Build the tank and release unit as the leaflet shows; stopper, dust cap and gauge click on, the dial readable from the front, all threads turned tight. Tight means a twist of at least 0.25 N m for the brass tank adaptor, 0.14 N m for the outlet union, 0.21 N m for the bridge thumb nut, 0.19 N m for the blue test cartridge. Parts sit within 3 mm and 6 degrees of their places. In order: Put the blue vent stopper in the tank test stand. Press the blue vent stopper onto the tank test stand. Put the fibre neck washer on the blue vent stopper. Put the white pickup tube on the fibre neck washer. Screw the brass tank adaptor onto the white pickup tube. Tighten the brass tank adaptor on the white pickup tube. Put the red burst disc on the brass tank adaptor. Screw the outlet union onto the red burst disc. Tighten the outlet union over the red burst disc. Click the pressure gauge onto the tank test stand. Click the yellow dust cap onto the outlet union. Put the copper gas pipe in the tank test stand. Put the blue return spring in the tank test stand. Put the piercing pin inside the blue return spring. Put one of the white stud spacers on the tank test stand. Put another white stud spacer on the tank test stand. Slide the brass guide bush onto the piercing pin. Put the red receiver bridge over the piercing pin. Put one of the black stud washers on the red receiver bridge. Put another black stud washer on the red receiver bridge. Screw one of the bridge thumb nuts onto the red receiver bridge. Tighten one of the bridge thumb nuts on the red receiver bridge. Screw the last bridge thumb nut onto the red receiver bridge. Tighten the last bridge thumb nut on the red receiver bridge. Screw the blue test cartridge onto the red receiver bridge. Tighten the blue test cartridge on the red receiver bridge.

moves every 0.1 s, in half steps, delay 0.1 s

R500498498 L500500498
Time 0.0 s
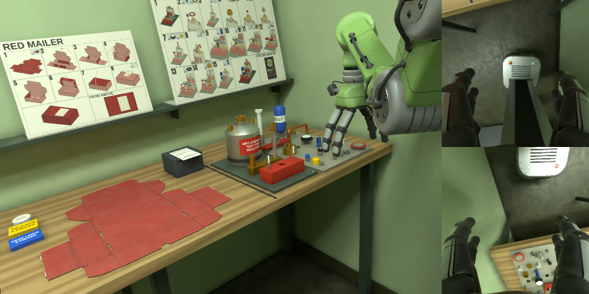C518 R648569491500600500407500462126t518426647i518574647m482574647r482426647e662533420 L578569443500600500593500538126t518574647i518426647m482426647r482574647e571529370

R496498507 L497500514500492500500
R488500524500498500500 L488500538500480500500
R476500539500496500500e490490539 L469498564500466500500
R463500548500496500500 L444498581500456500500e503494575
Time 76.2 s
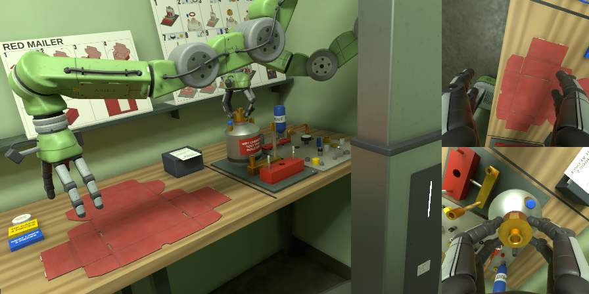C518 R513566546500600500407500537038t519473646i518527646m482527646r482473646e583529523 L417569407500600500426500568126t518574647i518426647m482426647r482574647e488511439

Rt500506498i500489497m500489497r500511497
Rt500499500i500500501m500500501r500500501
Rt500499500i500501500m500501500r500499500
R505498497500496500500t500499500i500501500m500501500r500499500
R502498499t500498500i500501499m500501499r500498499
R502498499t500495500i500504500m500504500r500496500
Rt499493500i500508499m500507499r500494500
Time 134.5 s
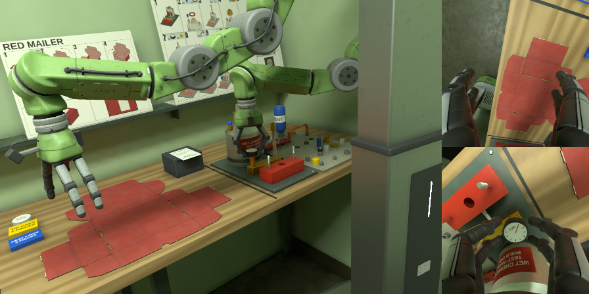C518 R519592514500600501400500494039t519472646i518527647m482528647r482472647e596537509 L417569407500600500426500568126t518574647i518426647m482426647r482574647e487512439

R526462489500464500500t500507498i500490497m500490497r500510497
R545476482500438500500t500501500i500499500m500499500r500502500
R563488479500420500500t500504499i500493498m500493498r500507498
R573492480501410498500t500498501i500504501m500503501r500497501
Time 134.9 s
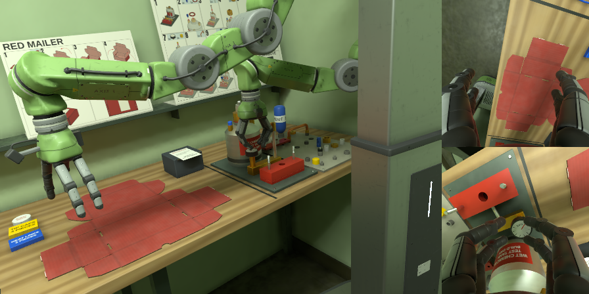C518 R525585512499600500407499464029t518477645i518522646m482522646r482478646e603539508 L417569407500600500426500568126t518574647i518426647m482426647r482574647e487512439

R577496485501406498500t500498501i500503501m500503501
R579498492499406498500
R580502498499404498500
R578504504501404498500
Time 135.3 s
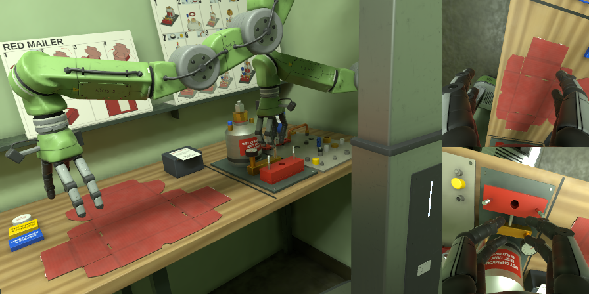C518 R540584509499600500448499415032t518476646i518524646m482524646r482477646e617541507 L417569407500600500426500568126t518574647i518426647m482426647r482574647e487512439

R576508512501406498500
R574512518501406498500
R569516520501406498500
R563520521500406500500
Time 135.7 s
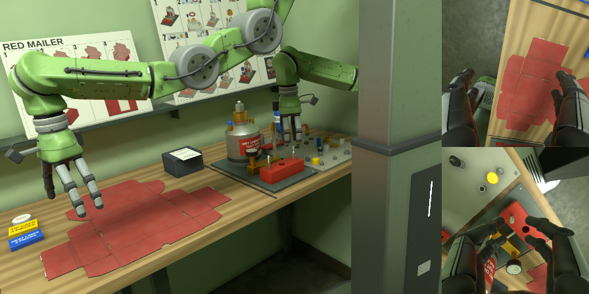C518 R555586512500600500512500401032t518476646i518524646m482524646r482476646e632541507 L417569407500600500426500568126t518574647i518426647m482426647r482574647e487512439

R557524519500404500500
R553526520500406500500
R551532519500406500500
R547538516500408500500
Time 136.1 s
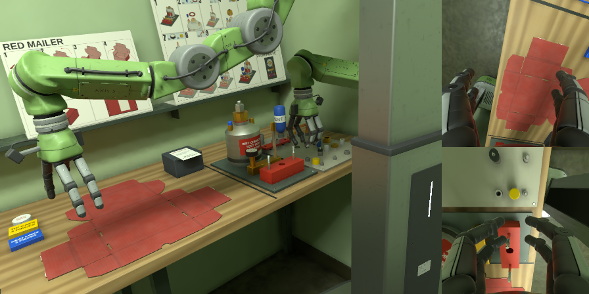C518 R566591516500600499571500430032t518476646i518524646m482524646r482476646e643540505 L417569407500600500426500568126t518574647i518426647m482426647r482574647e487512439

R540542512502418501500
R531542509502434501500
R520540504500458500500
R510534501500478500500
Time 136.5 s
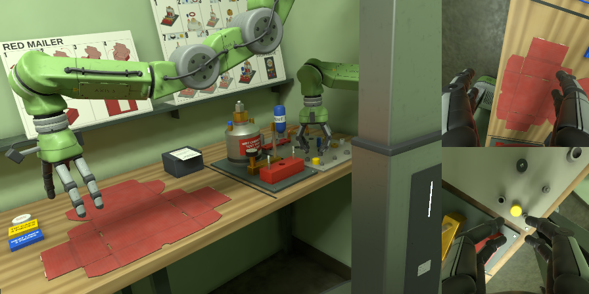C518 R574599519500600500597500477033t518476646i518524646m482524646r482476646e649540504 L417569407500600500426500568126t518574647i518426647m482426647r482574647e487512439

R504520501
R502508501
hold
hold
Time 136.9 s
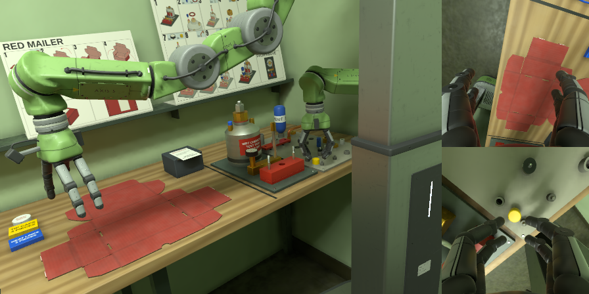C518 R574603519500600500598500482033t518476646i518524646m482524646r482476646e650541504 L417569407500600500426500568126t518574647i518426647m482426647r482574647e487512439

hold
hold
R501500502
R499500502
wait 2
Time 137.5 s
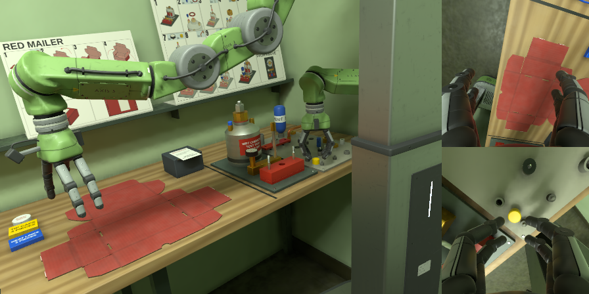C518 R574603519500600500598500482033t518476646i518524646m482524646r482476646e650541504 L417569407500600500426500568126t518574647i518426647m482426647r482574647e487512439

hold
R502508501500498500500
R502518501
R502526501
R502528501
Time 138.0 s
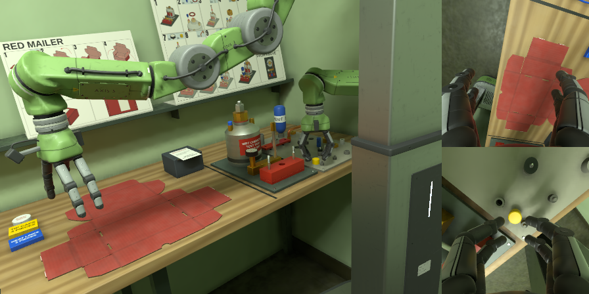C518 R574606519500600500598500483033t518476646i518524646m482524646r482476646e649541504 L417569407500600500426500568126t518574647i518426647m482426647r482574647e487512439

R502522501
R502514501501500502500
hold
hold
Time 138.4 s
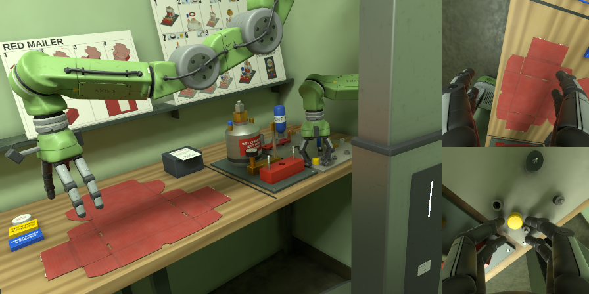C518 R574610519500600500599500483033t518476646i518524646m482524646r482476646e650542504 L417569407500600500426500568126t518574647i518426647m482426647r482574647e487512439

R502498501500500500500
hold
R502500501
Rt500502500i500498500m500497500r500502500
Rt500508500i500492500m500492500r500507500
R502500501500498500500t500512500i500488500m500488500r500511500
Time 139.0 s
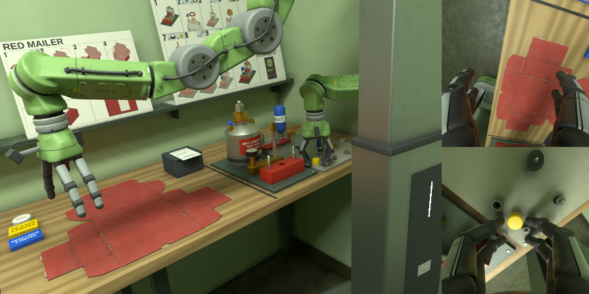C518 R574610519500600500599500483030t518477646i518523646m482523647r482477646e650542504 L417569407500600500426500568126t518574647i518426647m482426647r482574647e487512439

Rt500503500i500498500m500498500r500502500
Rt500509496i500485494m500487494r500513495
Rt500521488i500467481m500471483r500528484
R502500501500498500500t500532480i500455469m500460471r500540472
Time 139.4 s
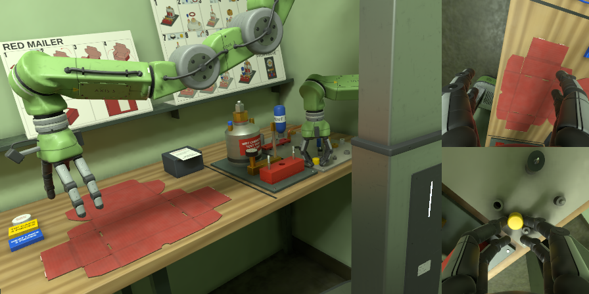C518 R574610519500600500599500484020t518482646i518518646m482510643r482490644e650542504 L417569407500600500426500568126t518574647i518426647m482426647r482574647e487512439

Rm500470478r500531478
Rt500530484i500458474m500472482r500529482
R502500499500498500500t500523489i500465481m500479489r500521488
R502496501t500517493i500473488m500487494r500514494
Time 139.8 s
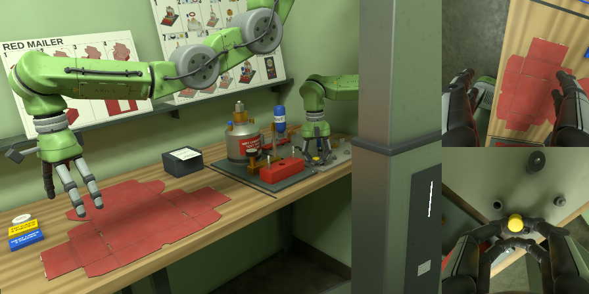C518 R574610519500600500599500485017t518484645i518517645m482504641r482495641e650542504 L417569407500600500426500568126t518574647i518426647m482426647r482574647e487512439

R499478502t500514495i500477491m500491496r500509496
R494452505
R481428513r500510495
R468414524t500518493i500475490m500488494r500513494
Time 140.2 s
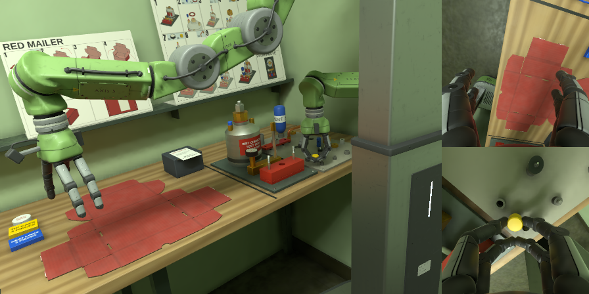C518 R573603519500600500599500486018t518483646i518517646m482505642r482494642e648541504 L417569407500600500426500568126t518574647i518426647m482426647r482574647e487512439

R449404533t500522490i500471486m500483491r500517491
R436398540t500525488i500466482m500479488r500521488
R427398541t500527486i500462478m500475484r500525484
R421400541t500530483i500458473m500472480r500529480
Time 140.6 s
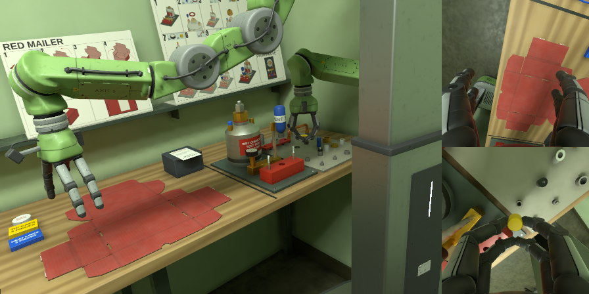C518 R562584526499600500599501486017t518484646i518517646m482504642r482494642e633536507 L417569407500600500426500568126t518574647i518426647m482426647r482574647e487512439

R416404538t500525487i500465480m500479486r500522486
R413408535500502500500t500518492i500473487m500487493r500514493
R407412531t500514494i500478490m500491496r500510495
R404416530500502500500t500515494
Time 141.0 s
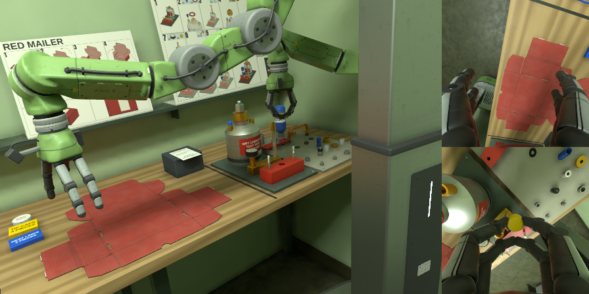C518 R544565534500600500599500485017t518484646i518517646m482504642r482494642e612525514 L417569407500600500426500568126t518574647i518426647m482426647r482574647e487512439

R398424526t500517493i500475489m500488494r500513494
R397432524501502502500t500521490i500470485m500483490r500517490
R405448520501502502500t500524488i500466482m500479487r500522487
R420466516t500527486i500462478m500475484r500525484
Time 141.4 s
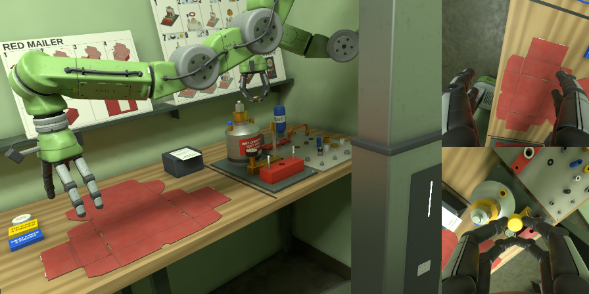C518 R523550539501600500599499483017t518483646i518517646m482504642r482494642e590512520 L417569407500600500426500568126t518574647i518426647m482426647r482574647e487512439

R449494510499502502500t500530483i500459473m500472480r500529480
R474512505t500533480i500456469m500469476r500532476
R494516500t500532481m500469477
Rt500530483i500458473m500472480r500529479
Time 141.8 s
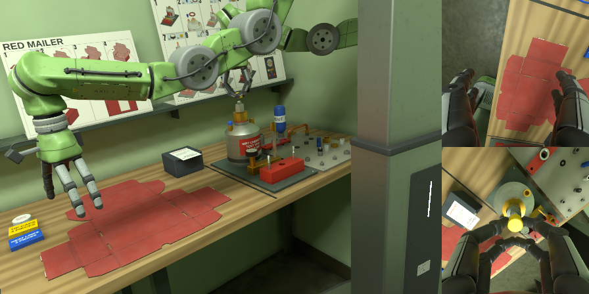C518 R512549541501600500598499482016t518484645i518516646m482504641r482494642e583510522 L417569407500600500426500568126t518574647i518426647m482426647r482574647e488513439

Rt500524488i500465480m500479487r500522486
Rt500517492i500473487m500487493r500514492
Rt500514495i500478491m500491496r500510496
Rt500515494r500510495
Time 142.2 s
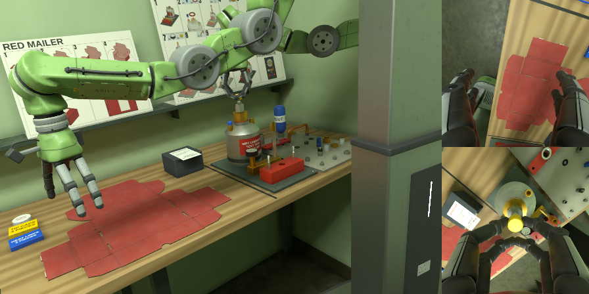C518 R513549541500600500598500482017t518484645i518516646m482504642r482494642e583511521 L417569407500600500426500568126t518574647i518426647m482426647r482574647e487512439

hold
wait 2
R504500499
R506500500
R506504502
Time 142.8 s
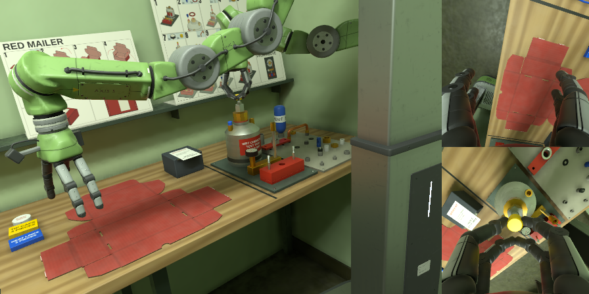C518 R513549541500600500598500483018t518483646i518516646m482505642r482494642e584511521 L417569407500600500426500568126t518574647i518426647m482426647r482574647e487512439

R504506501
R504510499
R502510499
R502510499
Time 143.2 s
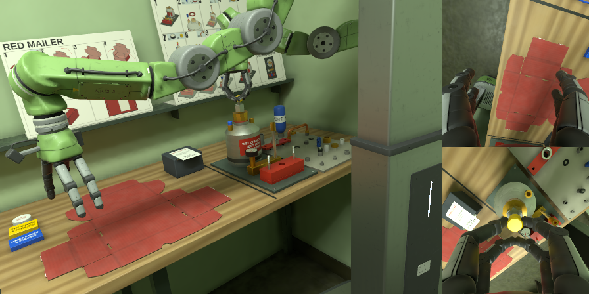C518 R513551542500600500598500482018t518483646i518516646m482505642r482494642e584512521 L417569407500600500426500568126t518574647i518426647m482426647r482574647e487512439

R502510499
R504512499
R502512499
R503512497t500518492i500476489m500488493r500513493
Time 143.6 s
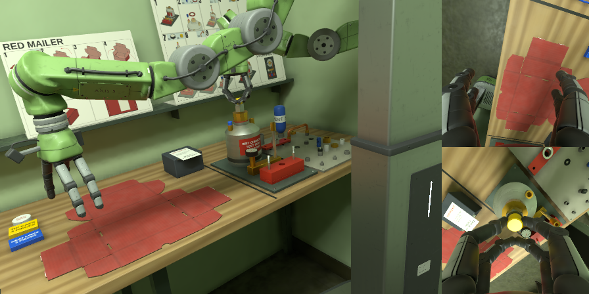C518 R513554542500600500598500482018t519483646i518516646m482505642r482494642e584514522 L417569407500600500426500568126t518574647i518426647m482426647r482574647e487512439

R503512497
R503516497t500521490i500471485m500483490r500517490
R503520497t500524489i500467482m500479488r500522487
R504522495t500527486i500461477m500474483r500527483
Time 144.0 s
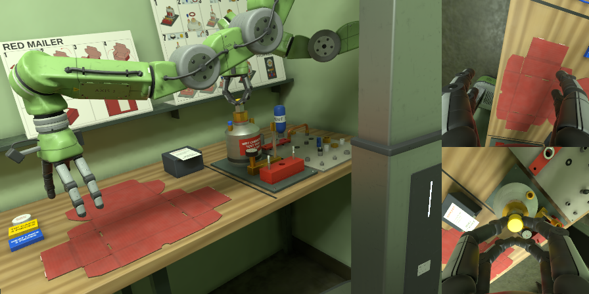C518 R513554542500600501598501482017t519484645i518517645m482504642r482494642e584514521 L417569407500600500426500568126t518574647i518426647m482426647r482574647e487512439

Rt500530483i500457473m500471479r500530479e507502496
R506518495t499531482i500455470m500469477r500532477
R504514495
R504510495
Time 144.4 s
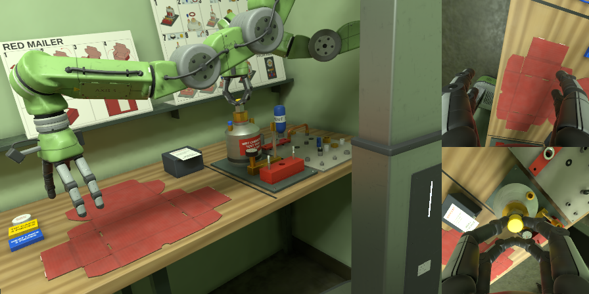C518 R513555542500600501598500482016t519485645i518517645m482504641r482494642e584514521 L418569407500600500426500568126t518574647i518426647m482426647r482574647e487512439

R506504495
R506500495
R504494495
R506492495
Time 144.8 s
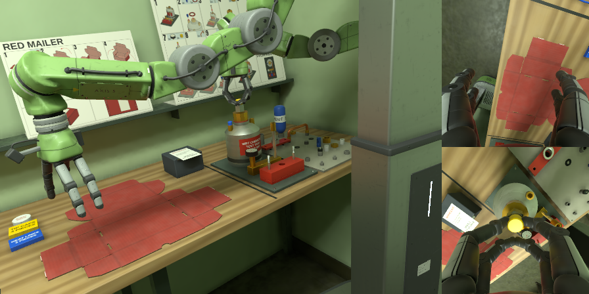C518 R513554542500600500598500482016t519485645i518517645m482504641r482494642e584513521 L417569407500600500426500568126t518574647i518426647m482426647r482574647e487512439

hold
hold
hold
R505498497
hold
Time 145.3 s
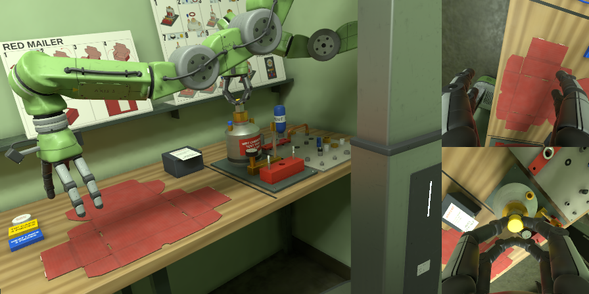C518 R513554542500600500598500482016t519484645i518516645m482504641r482494642e584513522 L417569407500600500426500568126t518574647i518426647m482426647r482574647e487512439

hold
hold
R504494495t500523488i500467482m500477485r500524485
R504494493500498500500t500507497i500489496m500493496r500508496
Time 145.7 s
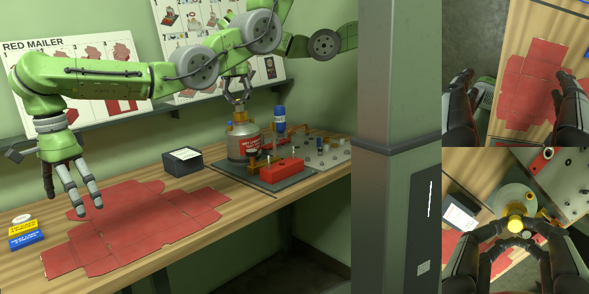C518 R513554542500600500598500482016t519484645i518516645m482504641r482494642e584513522 L417569407500600500426500568126t518574647i518426647m482426647r482574647e487512439

Rt500499500i500500501m500501500r500499500
R504494495t500499500i500501500m500502500r500498500
Rt500500499i500501500m500502500r500497500
R501496496500498500500t500500499i500502499m500502500
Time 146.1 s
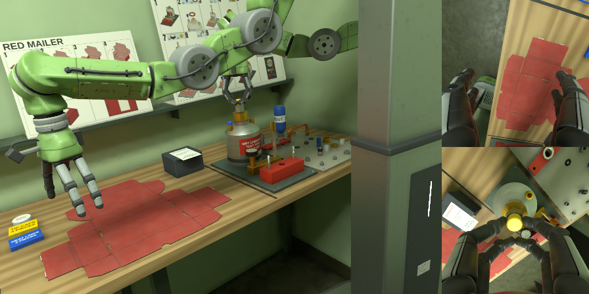C518 R513554542500600500599500483022t519480646i518518646m482507642r482491642e584513521 L417569407500600500426500568126t518574647i518426647m482426647r482574647e487512439

Rt500496499i500505499m500509501r500492501
Rt499494501i500506500m500513503r500489503
Rm500513503r500489503
Rt500499501i500502501m500509503r500492503
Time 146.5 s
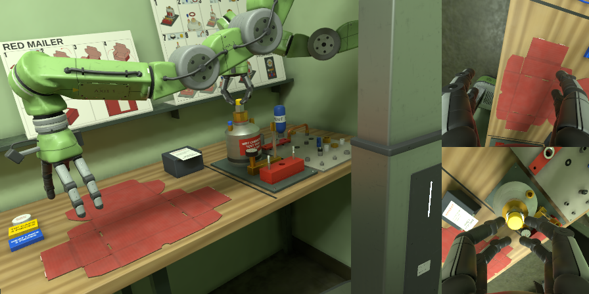C518 R513554541500600500599500484033t518475646i518524646m482518644r482481645e584513521 L417569407500600500426500568126t518574647i518426647m482426647r482574647e487512439

Rm500505502
Rm500503501
R504494499t500502500i500498500m500499501r500502500
R508476502i500496499m500497499r500504499
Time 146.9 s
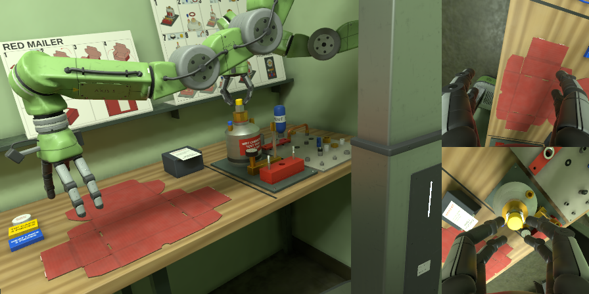C518 R513553542500600500599500484032t519476646i518524647m482523646r482478647e584513521 L417569407500600500426500568126t518574647i518426647m482426647r482574647e487512439

R518460511502504501500t500512496i500481494m500482494r500519493
R544464536502514501500t500503500i500497500m500498500r500501500
R572484561500524500500t500508498i500489497m500489497r500511497
R593508580498532499500t500496502i500507503m500507503r500492503
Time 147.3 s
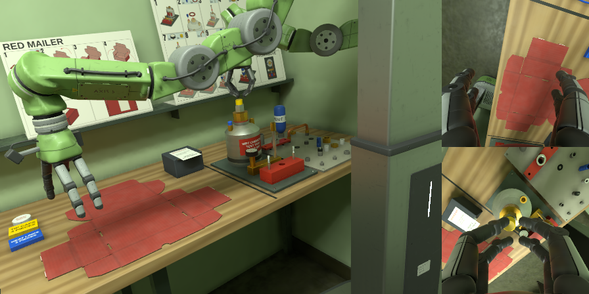C518 R520547548500600500597500475015t518483645i518514644m482514644r482487644e590511523 L417569407500600500426500568126t518574647i518426647m482426647r482574647e487512439

R602528586498534499500
R604548587500536500500
R599562581501534498500r500496501
R595574576501532498500
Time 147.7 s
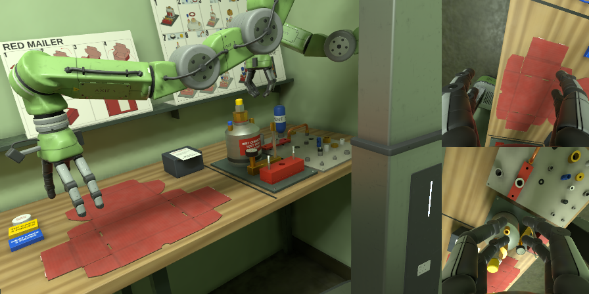C518 R540556566499600500588501453024t518480646i518520647m482519646r482481646e603519527 L417569407500600500426500568126t518574647i518426647m482426647r482574647e487512439

R593580575501532498500
R591582575501534498500
R591580575502534499500
R592578577502532501500
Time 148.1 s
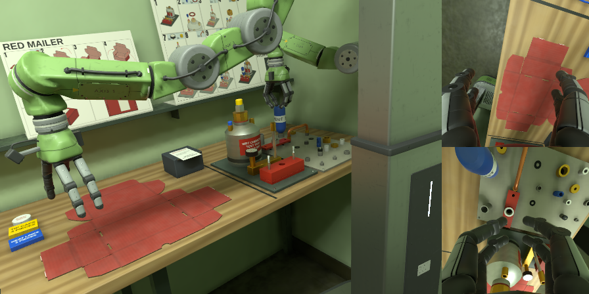C518 R558573582500600500575500433024t518480646i518520647m482519646r482480646e612529530 L417569407500600500426500568126t518574647i518426647m482426647r482574647e487512439

R588576578502532501500
R576568568502528501500
R559558555502522501500
R536548533502514499500
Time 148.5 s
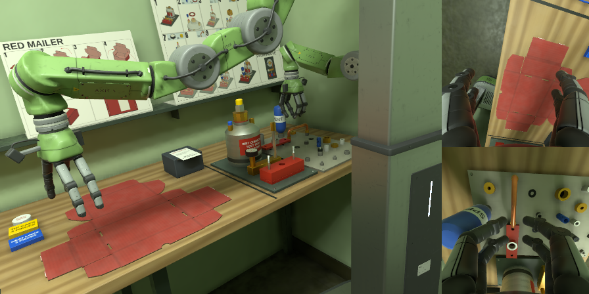C518 R574587596499600499560500420024t518480646i518520647m482520646r482480646e618534533 L417569407500600500426500568126t518574647i518426647m482426647r482574647e487512439

R518538516502508499500
R507522504
hold
hold
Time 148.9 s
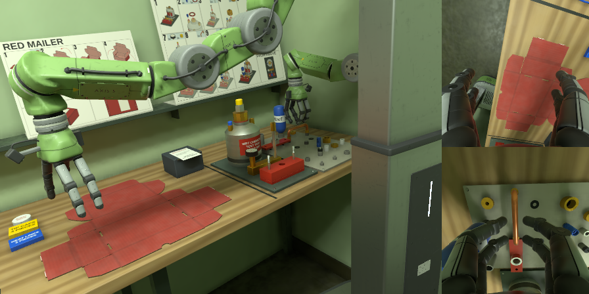C518 R576592598500600500557500418024t518480646i518520647m482520646r482480646e618535534 L417569407500600500426500568126t518574647i518426647m482426647r482574647e487512439

hold
R502508499
R504516499500498500500
R504524499
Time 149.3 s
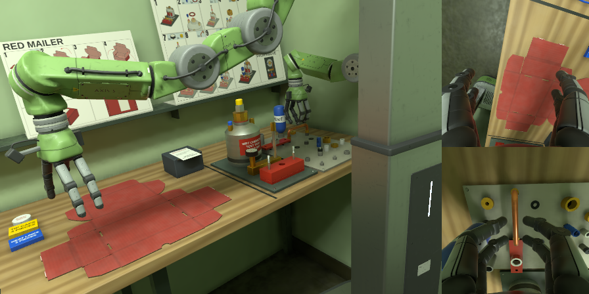C518 R576594598500600500558500418024t518480646i518520647m482520646r482480646e618536534 L417569407500600500426500568126t518574647i518426647m482426647r482574647e487512439

R502526501
R502522499
R502512499
R502504499
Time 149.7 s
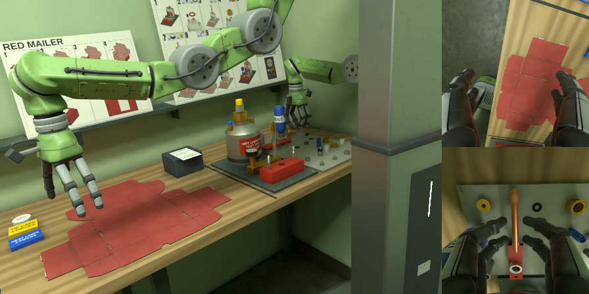C518 R576598598500600500558500419024t518480646i518520647m482520646r482480646e618537534 L417569407500600500426500568126t518574647i518426647m482426647r482574647e487512439

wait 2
Rt500502500i500497500m500498500r500502500
Rt500504500i500495500m500495500r500504500
R502500499t500504500i500495500r500505500
Rt500504500i500495500m500495500r500505500
